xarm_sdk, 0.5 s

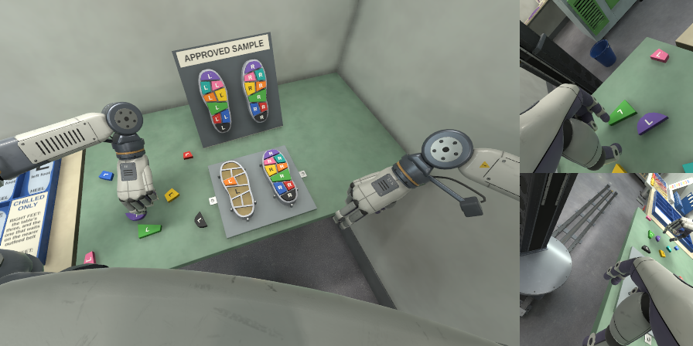R 365 -188 107, 0 1 -100, -49 87 1, 86, tips 15 -4 124, 24 98 126, 6 98 126, -10 40 66, -22 39 60. L 325 357 73, -2 -1 -100, 96 27 -2, 21, tips 15 -22 125, 15 -72 126, 7 -43 74, -10 -41 66, -22 -39 60. Base. Head 10 57. Camera 118 12 624, 53 9 -84, 17 -99 0
right.set_servo_cartesian([365.1, -187.7, 106.9, 179.5, 0.1, -150.7])
right.set_gripper_position(765)
right.move_thumb(15.5, -3.7, 124.3)
right.move_index(23.6, 97.6, 125.6)
right.move_middle(6.3, 97.8, 125.5)
right.move_ring(-10.0, 40.5, 65.8)
right.move_little(-21.6, 38.7, 59.8)
left.set_servo_cartesian([325.1, 357.3, 72.9, -178.7, 0.3, 105.5])
left.set_gripper_position(183)
left.move_thumb(14.5, -21.9, 124.5)
left.move_index(15.0, -71.7, 125.6)
left.move_middle(6.6, -43.3, 74.1)
left.move_ring(-10.3, -40.7, 65.6)
left.move_little(-21.6, -38.9, 59.6)
base.move(0.0, 0.0, 0.0)
head.move(9.8, 57.4)

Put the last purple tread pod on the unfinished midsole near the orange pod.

right.set_servo_cartesian([365.2, -187.9, 106.5, 179.5, 0.1, -150.7])
right.set_gripper_position(767)
right.move_thumb(15.5, -4.2, 124.3)
right.move_index(23.5, 97.8, 125.6)
right.move_middle(6.3, 98.5, 125.4)
right.move_ring(-10.0, 40.5, 65.9)
right.move_little(-21.4, 39.1, 59.5)
left.set_servo_cartesian([301.3, 405.8, 60.7, -179.9, 0.2, 102.0])
left.set_gripper_position(184)
left.move_thumb(14.4, -21.4, 124.9)
left.move_index(14.9, -71.8, 125.6)
left.move_middle(6.7, -42.9, 73.6)
left.move_little(-20.8, -39.0, 59.3)
